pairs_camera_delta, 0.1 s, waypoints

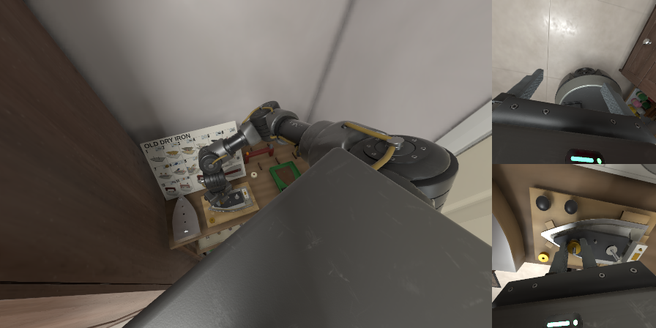R -114 170 798, 0 57 82, 73 -56 39, 24. L -277 960 596, 0 57 82, -32 -78 54, 110. Base. Head -40 55. Camera 1609, 0 -57 -82

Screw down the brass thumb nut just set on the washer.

R: position x=+0 y=+1 z=-1 rotation rx=+0.0 ry=+18.7 rz=+26.3 grip=-5 | L: position x=+1 y=+0 z=+0 rotation rx=+0.0 ry=+0.0 rz=+0.0 | base forward=+0 left=+0 turn_left=+0.0 | head pan=+0.3 tilt=+0.0
